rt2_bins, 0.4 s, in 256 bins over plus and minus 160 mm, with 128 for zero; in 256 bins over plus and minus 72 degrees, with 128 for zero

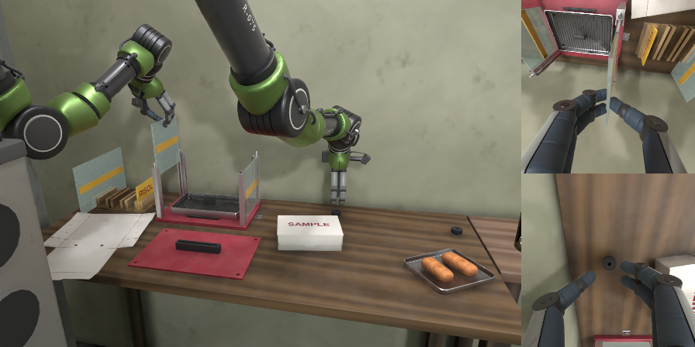R 687 -392 63, 0 0 -100, -99 -11 0, 34, tips 0 -26 145, 12 25 146, -12 25 147. L 629 99 279, 46 -11 -88, 4 99 -10, 0, tips 0 8 144, 12 -7 146, -12 -7 146. Base. Camera -353 -436 488, 92 24 -33, 24 -97 -2

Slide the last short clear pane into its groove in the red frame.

0 128 128 128 128 128 128 187 128 128 128 128 128 128 128 128 128 127 128 76 128 128 128 255 128 128 128 128 128 128 128 128 128 128 128 128
